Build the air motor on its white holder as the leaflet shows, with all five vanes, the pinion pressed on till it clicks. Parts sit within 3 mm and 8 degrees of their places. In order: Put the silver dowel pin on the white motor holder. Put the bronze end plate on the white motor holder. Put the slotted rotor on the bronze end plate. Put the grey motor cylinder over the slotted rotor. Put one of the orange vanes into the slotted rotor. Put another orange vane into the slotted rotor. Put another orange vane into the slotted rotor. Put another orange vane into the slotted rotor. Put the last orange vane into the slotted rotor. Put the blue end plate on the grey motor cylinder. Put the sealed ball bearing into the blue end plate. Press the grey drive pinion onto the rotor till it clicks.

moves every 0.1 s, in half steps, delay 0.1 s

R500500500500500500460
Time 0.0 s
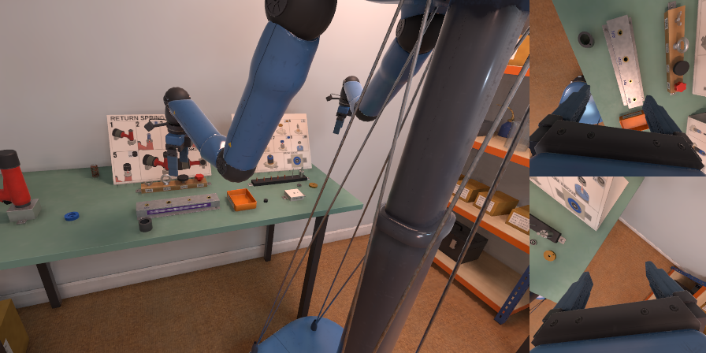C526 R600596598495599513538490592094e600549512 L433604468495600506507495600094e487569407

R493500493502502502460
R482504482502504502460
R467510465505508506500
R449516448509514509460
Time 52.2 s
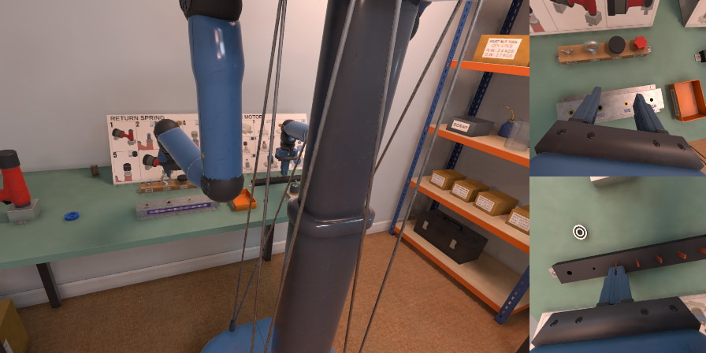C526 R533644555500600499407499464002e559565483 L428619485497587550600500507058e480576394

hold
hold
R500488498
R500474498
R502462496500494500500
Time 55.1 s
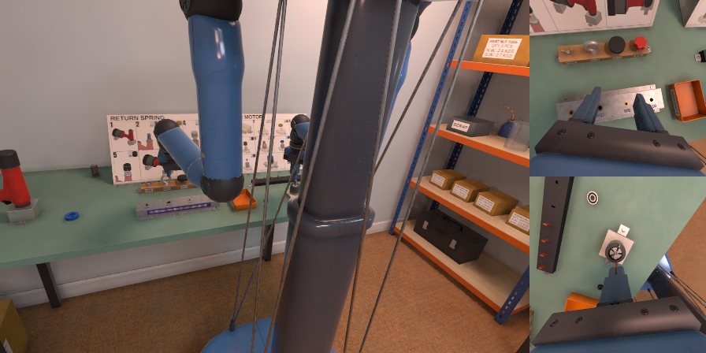C526 R539628510501600500584499446001e574577439 L428619485497587550600500507058e480576394

hold
hold
R502508502
R504516504
R504514504
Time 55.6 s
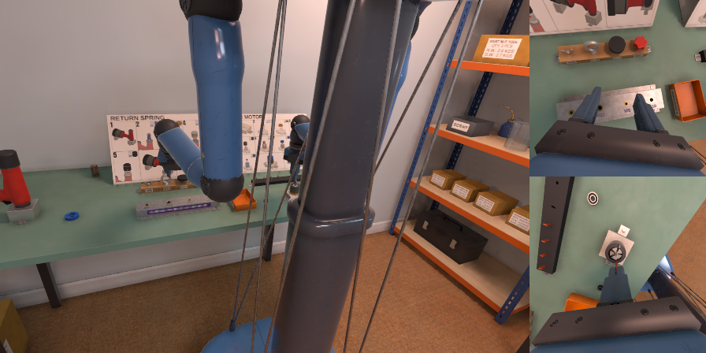C526 R539629510501600500584499446001e574577439 L428619485497587550600500507058e480576394

R502508502
R500504500
R500506500
R500506500
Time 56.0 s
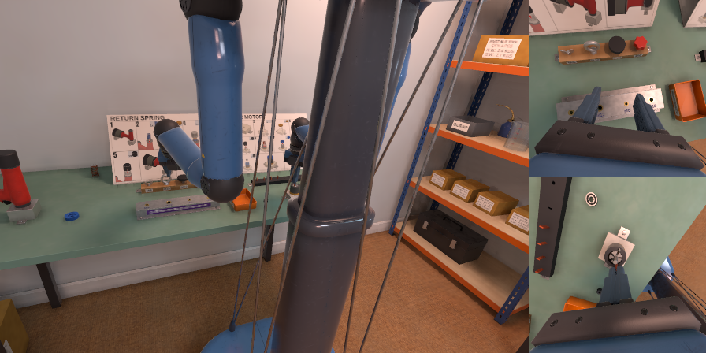C526 R540631511501600500584499446001e574577439 L428619485497587550600500507058e480576394

R500506500
hold
hold
hold
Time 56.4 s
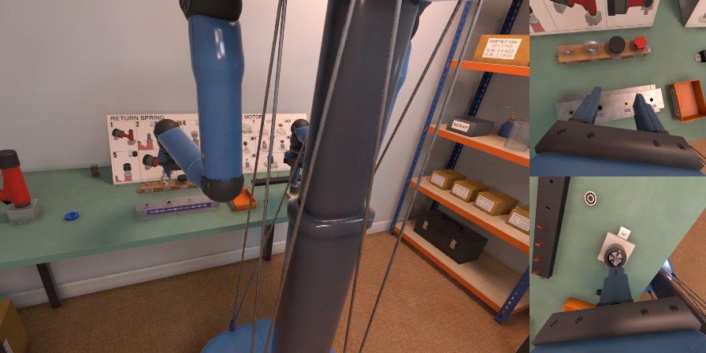C526 R540632511501600500584499446001e574577439 L428619485497587550600500507058e480576394

R500508500
R500518500
R500518500
R500514500500502500512
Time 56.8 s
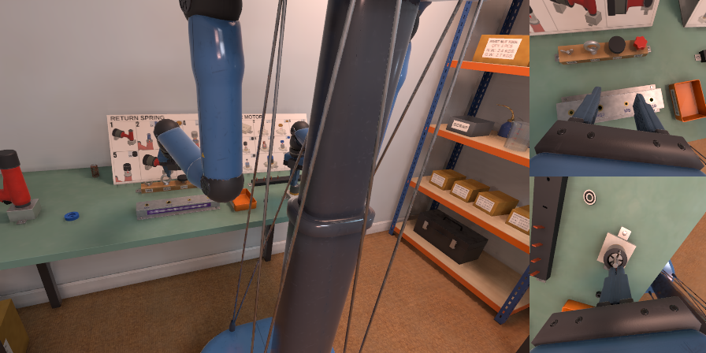C526 R540635511501600500584499446001e574577439 L428619485497587550600500507058e480576394

R500510500
hold
hold
hold
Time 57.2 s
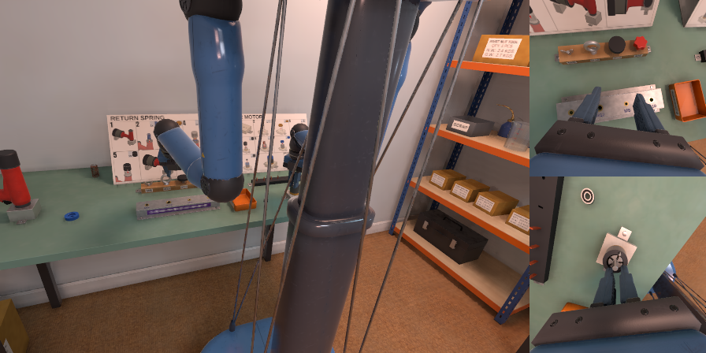C526 R540636511501600500583499445013e574577439 L428619485497587550600500507058e480576394

hold
hold
R500486500
R500470502500504500500
R497458508500514500500
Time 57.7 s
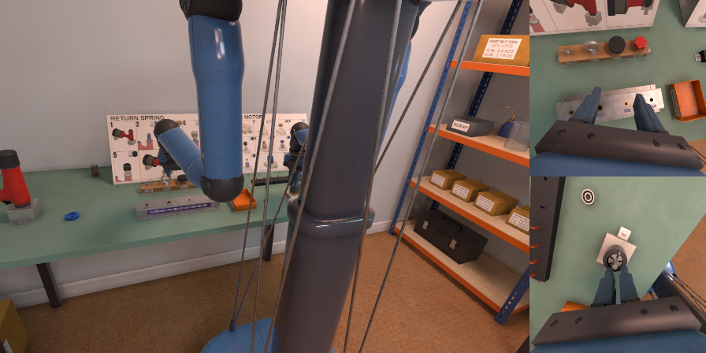C526 R540634511501600500583499444013e574577439 L428619485497587550600500507058e480576394

R493456517500526500500
R489468531500548500500
R484484544500566500500
R481500552500578500500
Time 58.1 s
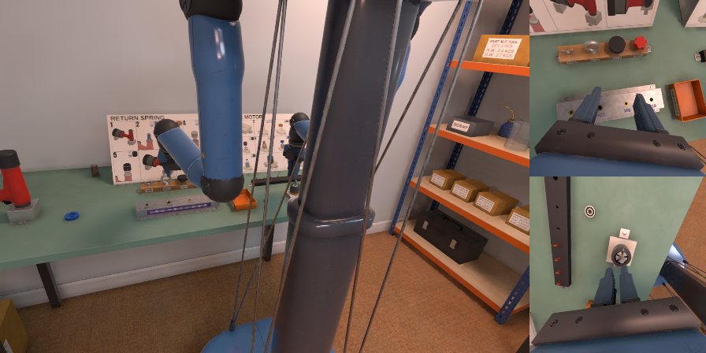C526 R538626516500600500564500423013e572577443 L428619485497587550600500507058e480576394

R479510554500582500500
R479514554500584500500
R481516554500586500500
R481518554502584500500
